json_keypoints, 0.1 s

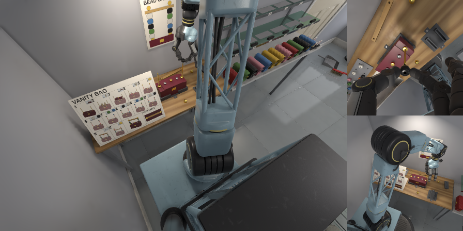R 600 -235 248, -11 14 -98, -80 -60 0, 18, tips 0 -22 175, 30 95 176, 0 19 177, -30 94 176. Camera -2 170 799, 44 -25 -86, -49 -87 0
{"arm": {"points": [612.4, -251.8, 366.0, 614.5, -223.9, 247.8, 584.6, -246.6, 247.9], "thumb": [0.0, -21.8, 174.9], "index": [30.3, 95.1, 176.3], "middle": [0.0, 19.1, 177.1], "ring": [-30.3, 94.4, 176.2]}}

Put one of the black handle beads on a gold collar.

{"arm": {"points": [612.8, -251.4, 356.9, 608.7, -228.3, 238.6, 590.5, -242.3, 238.8], "thumb": [0.0, -8.8, 170.3], "index": [30.3, 94.7, 176.5], "middle": [0.0, -0.7, 168.7], "ring": [-30.3, 94.3, 176.2]}}
